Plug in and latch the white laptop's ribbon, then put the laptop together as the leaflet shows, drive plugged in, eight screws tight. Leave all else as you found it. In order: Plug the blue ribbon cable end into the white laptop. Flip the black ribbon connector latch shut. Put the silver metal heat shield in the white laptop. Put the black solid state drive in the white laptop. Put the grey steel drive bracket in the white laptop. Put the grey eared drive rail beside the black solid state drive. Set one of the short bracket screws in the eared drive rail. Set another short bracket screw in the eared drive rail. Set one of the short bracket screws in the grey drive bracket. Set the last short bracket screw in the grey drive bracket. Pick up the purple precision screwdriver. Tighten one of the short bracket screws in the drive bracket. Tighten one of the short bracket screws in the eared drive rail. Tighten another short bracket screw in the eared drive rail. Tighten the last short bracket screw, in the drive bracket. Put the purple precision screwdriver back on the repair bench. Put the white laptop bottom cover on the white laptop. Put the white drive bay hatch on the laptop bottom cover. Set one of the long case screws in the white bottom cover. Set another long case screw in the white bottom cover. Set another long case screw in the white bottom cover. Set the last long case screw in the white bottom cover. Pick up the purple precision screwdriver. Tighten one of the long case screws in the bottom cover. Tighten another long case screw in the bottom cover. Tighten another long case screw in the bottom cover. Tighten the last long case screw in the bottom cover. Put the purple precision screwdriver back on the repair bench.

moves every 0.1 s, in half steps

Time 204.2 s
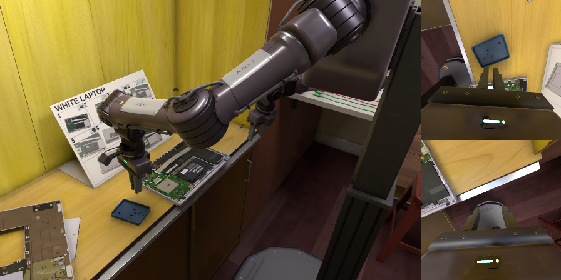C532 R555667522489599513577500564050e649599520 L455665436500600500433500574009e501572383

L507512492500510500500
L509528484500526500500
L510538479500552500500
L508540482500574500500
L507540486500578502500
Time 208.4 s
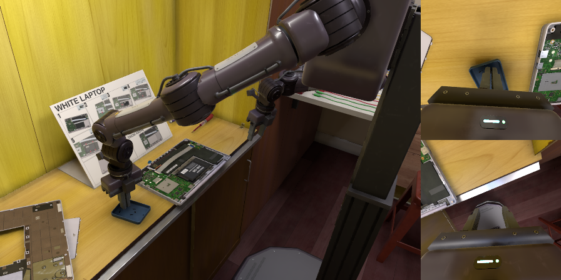C532 R555667522489599513577500564050e649599520 L445683437500600500571499571010e496571402

L496506501498512502506
L500498502
L502490500500500500500
L504484499
L504482499
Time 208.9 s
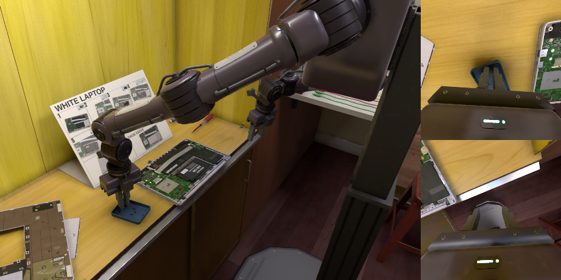C532 R555667522489599513577500564050e649599520 L444682437500600500573500569009e496571403

L504486499
hold
hold
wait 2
L504496499
hold
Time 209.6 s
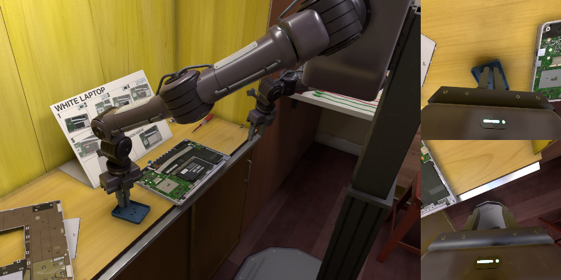C532 R555667522489599513577500564050e649599520 L444681437500600500573500569009e495570401

hold
L502498500
hold
hold
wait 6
L507482496500496500500
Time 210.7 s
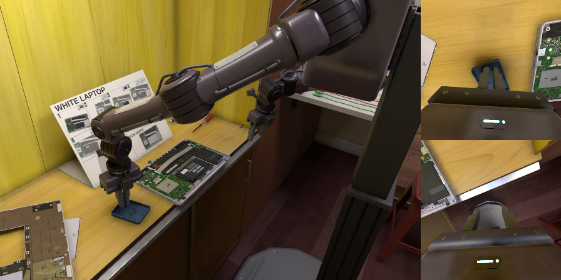C532 R555667522489599513577500564050e649599520 L444681437500600500572500569009e495570401

L517468492500490500500
L542470479500474500500
L566482465500458500500
L564500464500456500500
L551516473500464500500
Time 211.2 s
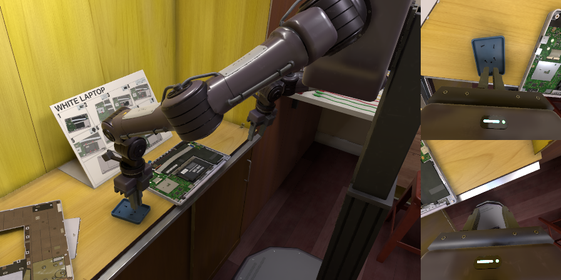C532 R555667521489598513577500564050e649599520 L455676430500600500552500586009e499569383

L528524488500478500500
L512522497500490500500
L502512502
hold
hold
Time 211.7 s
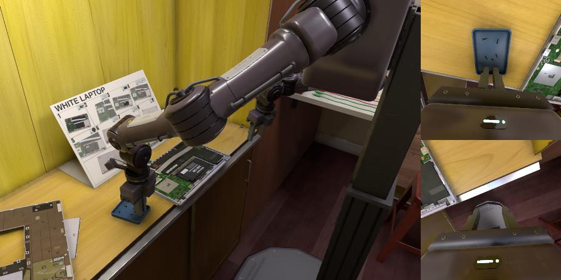C532 R555667522489599513577500564050e648599520 L459681429500600500542500591009e500571382

hold
hold
hold
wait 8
L502506502
L503514505
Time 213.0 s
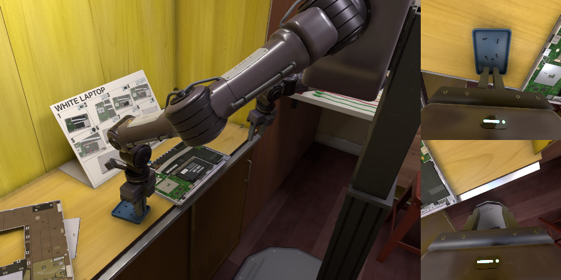C532 R555667522489599513577500564050e648599520 L459681429500600500542500591009e500571382

L503514505
L502510502
hold
L504500499
L502498500500500500497
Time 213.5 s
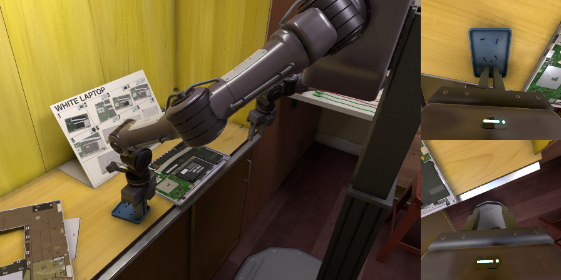C532 R555667522489599513577500564050e648599520 L459684429500600500542500591009e501572384

hold
hold
hold
hold
hold
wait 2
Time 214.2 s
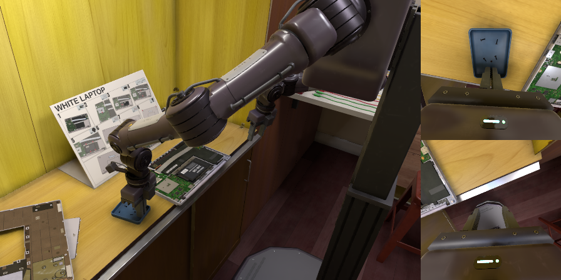C532 R555667522489599513577500564050e648599520 L459684429500600500542500591003e501572384

L499492504
L494486511
L490488521
L487496525
L492506518
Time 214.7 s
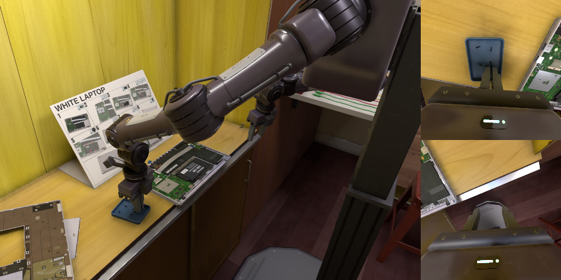C532 R555667522489599513577500564050e648599520 L456683434500600500542500591003e499572388

L498510509500500500506
hold
hold
R502500500
hold
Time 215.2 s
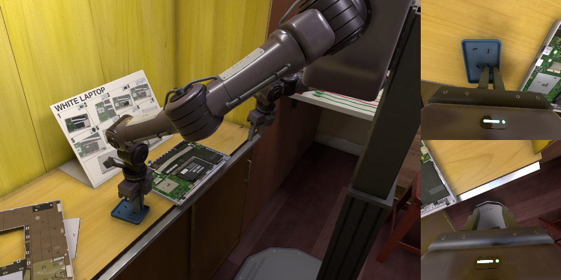C532 R555667522489599513577500564050e648599520 L456684434500600500542500591009e499573390

L502494500
L502486500
L502482500
L502484500
hold
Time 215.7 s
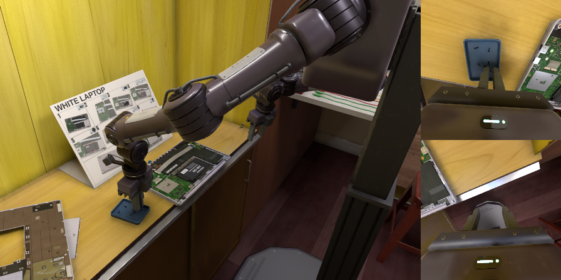C532 R555667522489599513577500564050e648599520 L456681434500600500542500591009e499572388

hold
hold
hold
hold
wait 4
L509496496500490500500
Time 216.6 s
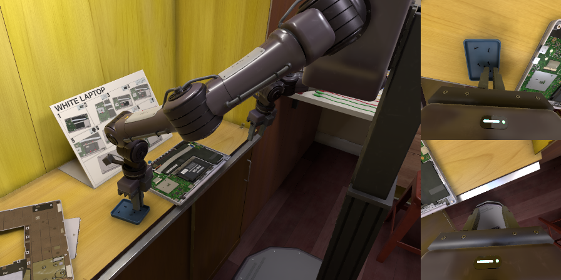C532 R555667522489599513577500564050e648599520 L456681434500600500541500591009e499572388

L515494493500474500500
L513494493500448500500
L508496498500424500500
L504498499500410500500
L504500499500404500500
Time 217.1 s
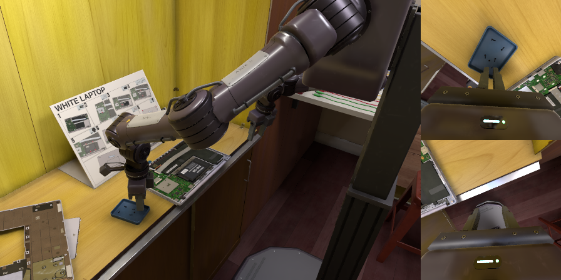C532 R555667522489599513577500564050e649599520 L458680433500600500489500599009e502574385

L504498499500400500500
L504498499498400500500
L504498499498400500500
L504498499500398500500
L504498499500398500500
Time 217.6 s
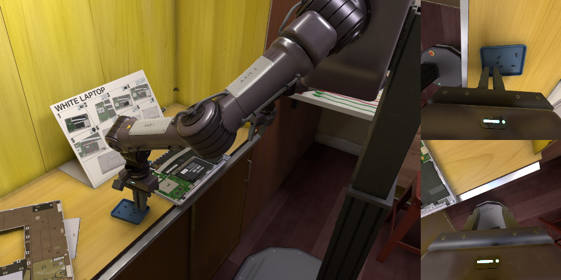C532 R555667522489599513577500564050e648599520 L458680433500600500408500540009e506579384

L504498499500400500500
L504498499500400500500
L504498499500400500500
L504498499498402500500
L504498499498406500500
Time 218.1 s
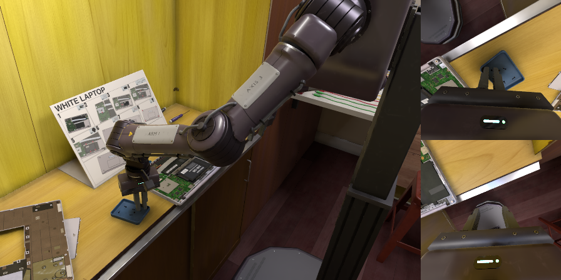C532 R555667522489599513577500564050e648599520 L459680433500600500414500449009e510584385

L504500501500418500500
L506500499500432500500
L506500499500454502500
L505502497500474502500
L504502499500488500500
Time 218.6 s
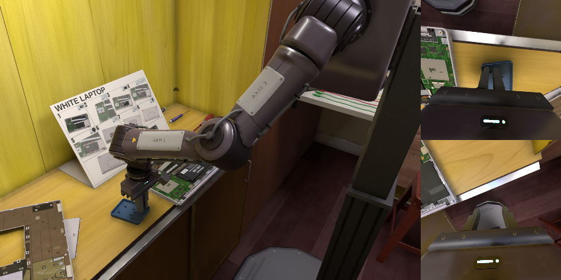C532 R555667522489599513577500564050e648599520 L460681432500600500446500416009e514588385

hold
hold
hold
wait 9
L502504500
L502512500
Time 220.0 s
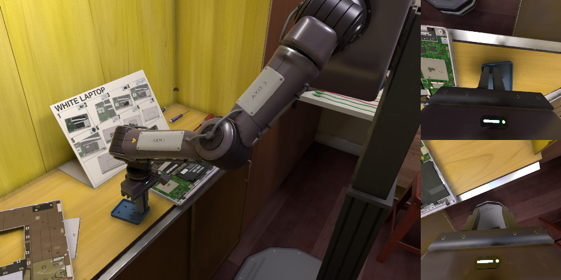C532 R555667522489599513577500564050e648599520 L459682432500600500447500415009e514588386

L502512500
L502508502
L502504502
hold
hold
L502498500500500500497
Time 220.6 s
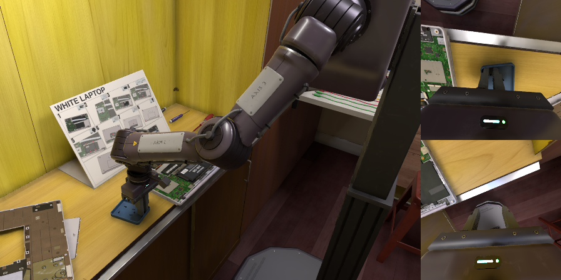C532 R555667522489599513577500564050e648599520 L460684432500600500447500415009e514588387

hold
hold
hold
hold
hold
L502496500
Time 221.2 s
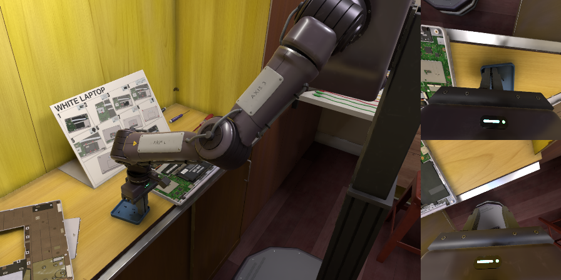C532 R555667522489599513577500564050e648599520 L459684432500600500447500415003e514588387

L502488500
L502478498
L497474495
L494476491
L492480490
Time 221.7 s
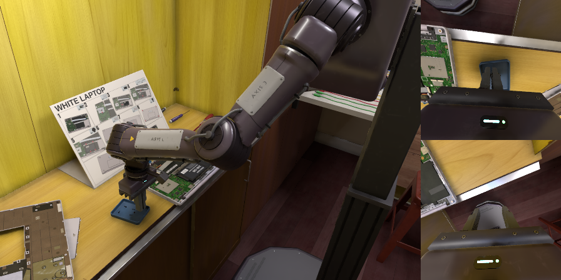C532 R555667522489599513577500564050e648599520 L458679431500600500447500415003e514587385

L492486490
hold
hold
L502498500
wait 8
L506488507502506502500
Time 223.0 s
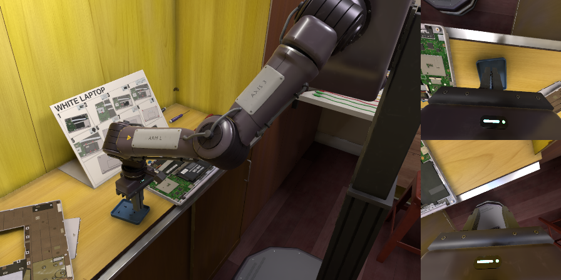C532 R555667522489599513577500564050e648599520 L457678430500600500447500415003e513586385

L510478516503516505500
L515480532507540513500
L519488543510566520500
L520492547510580527500
L518496547509586533500
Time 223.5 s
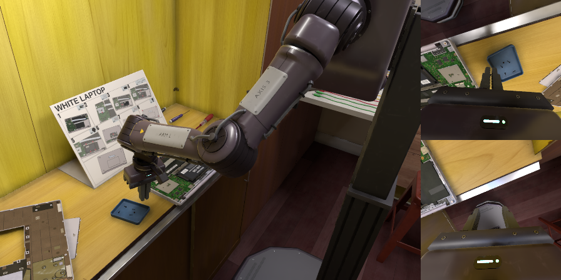C532 R555667522489599513577500564050e648599520 L460674438488599509415495448003e516585376

L518498545506588536500
L515496542502588538500
L515496540497586544500
L514496538494584546500
L514494538490582549500
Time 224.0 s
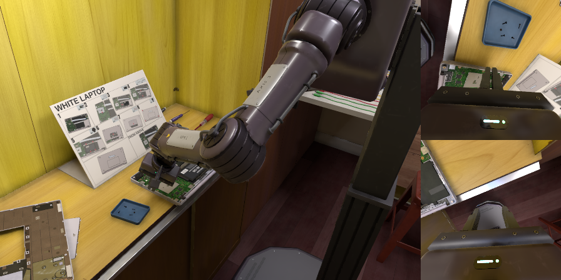C532 R555667522489599513577500564050e648599520 L465674450467590528412461525003e517578367

L512494538487580554500
L512494538483576557500
L514494538480572559500
L514494536476570562500
L514494538473566565500
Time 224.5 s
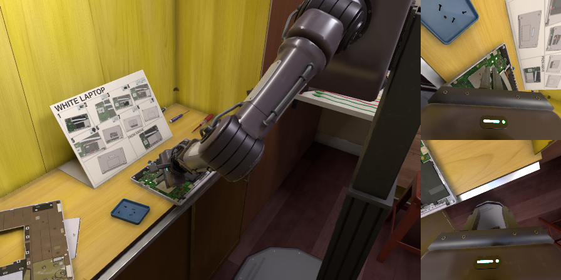C532 R555667522489599513577500564050e648599520 L468673460449574544479440577003e516577367

L515494540469562568500
L517496539468558570500
L519500541466554571500
L521504541466548569500
L522508538470536560500
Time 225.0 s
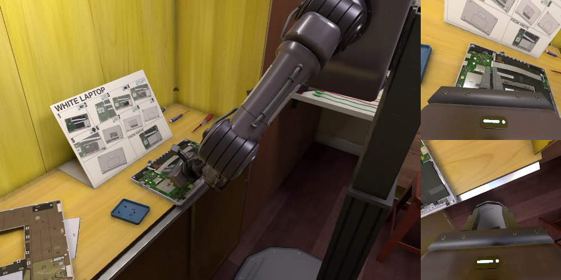C532 R555667522489599513577500564050e648599520 L473673471435551556553477582003e516585377

L522512534476526548500
L520514524485514528500
L515514515
L509508506
L504502501500500500500
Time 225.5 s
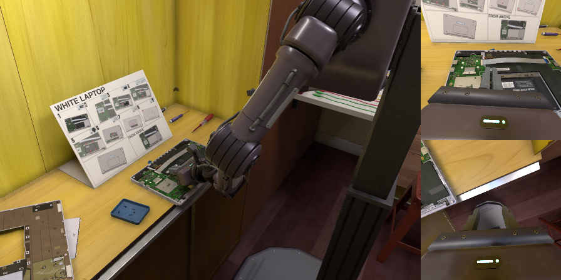C532 R555667522489599513577500564050e648599520 L477677477432543559565500576003e519592386

hold
hold
hold
hold
hold
L500498498
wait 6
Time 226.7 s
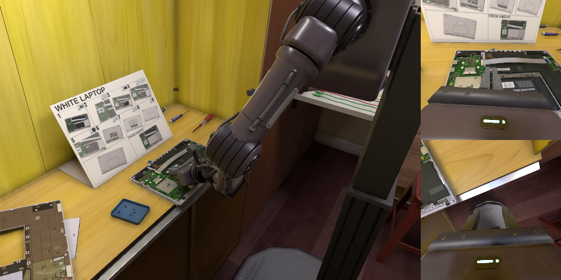C532 R555667522489599513577500564050e648599520 L477677477432543559565500576003e519591386

L506500511e497502513
L513500524
L516500529
L518502529
L515504523
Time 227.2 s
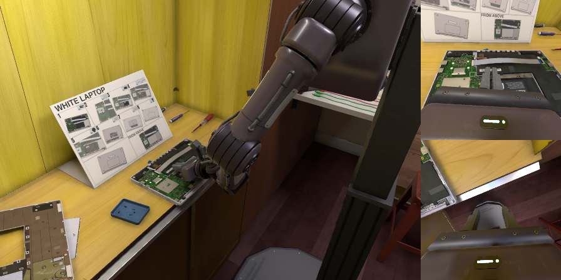C532 R555667522489599513577500564050e648599520 L480677483432543559565500576003e520593390

L509506514
hold
hold
hold
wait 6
L504500499
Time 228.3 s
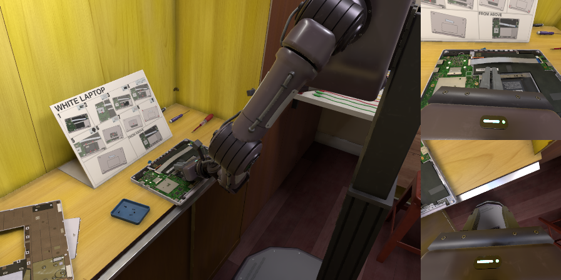C532 R555667522489599513577500564050e648599520 L481678485432543559565500576003e521594392

L506502499
L504504501
hold
L500502500
hold
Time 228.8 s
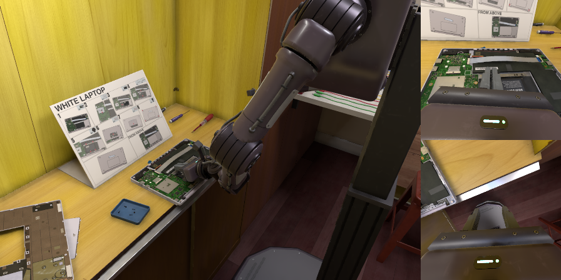C532 R555667522489599513577500564050e648599520 L481679485432543559565500576003e521595393

hold
hold
L502500500
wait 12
L502496498
hold
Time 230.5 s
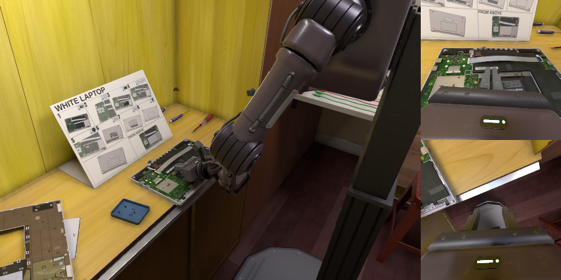C532 R555667522489599513577500564050e648599520 L481679485432543559565500576003e521595393

hold
L500498500
hold
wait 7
L504500499
hold
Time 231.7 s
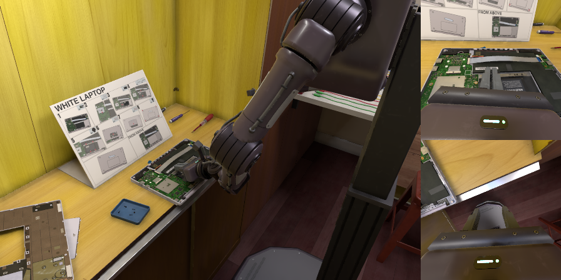C532 R555667522489599513577500564050e648599520 L481679485432543559565500576003e521595393

L502500500
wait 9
L502500498
hold
hold
hold
hold
hold
hold
L502498500503500503500
L502498500505500505500
